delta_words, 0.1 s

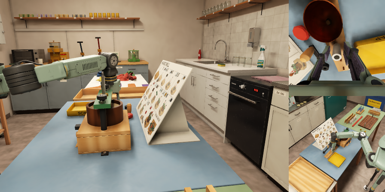R -162 303 951, 2 99 14, -99 0 14, 40. Base. Camera 337, 0 25 97, 100 1 0

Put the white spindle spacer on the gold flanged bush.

R right 0 tipaway 0 close 24 B500500500
